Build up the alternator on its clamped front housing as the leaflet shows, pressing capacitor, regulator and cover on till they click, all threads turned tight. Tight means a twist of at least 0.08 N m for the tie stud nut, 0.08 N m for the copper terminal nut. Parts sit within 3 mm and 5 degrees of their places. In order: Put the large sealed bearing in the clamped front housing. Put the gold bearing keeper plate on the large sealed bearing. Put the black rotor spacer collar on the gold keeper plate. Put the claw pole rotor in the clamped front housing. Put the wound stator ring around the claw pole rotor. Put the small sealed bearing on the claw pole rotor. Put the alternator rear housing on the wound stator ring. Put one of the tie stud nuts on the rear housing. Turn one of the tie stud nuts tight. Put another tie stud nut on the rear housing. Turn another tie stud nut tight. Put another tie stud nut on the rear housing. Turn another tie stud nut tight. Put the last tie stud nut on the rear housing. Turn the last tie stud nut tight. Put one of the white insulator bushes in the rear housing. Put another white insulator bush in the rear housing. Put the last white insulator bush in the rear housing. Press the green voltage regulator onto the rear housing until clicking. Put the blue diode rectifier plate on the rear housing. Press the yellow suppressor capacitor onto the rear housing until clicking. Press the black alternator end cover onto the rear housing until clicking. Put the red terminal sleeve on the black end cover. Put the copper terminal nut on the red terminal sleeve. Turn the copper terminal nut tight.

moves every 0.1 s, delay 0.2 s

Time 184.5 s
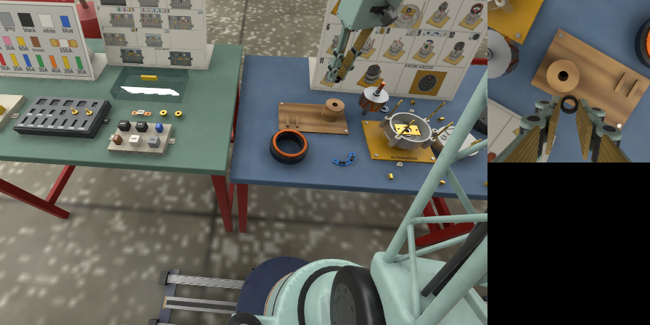C558 R583612407499600502406499466024e568452316

R554483468498482498500
R555488468498482498500
R555494467498483498500
R555501467498483498500
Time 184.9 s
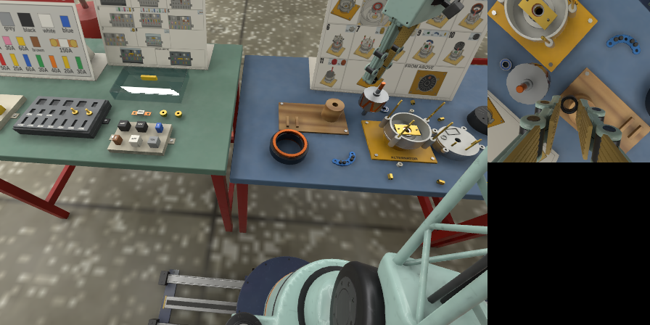C558 R605604394498600502418500443024e576448305

R553511468499483498500
R550521471499484498500
R542532476499487498500
R533539480498489497500
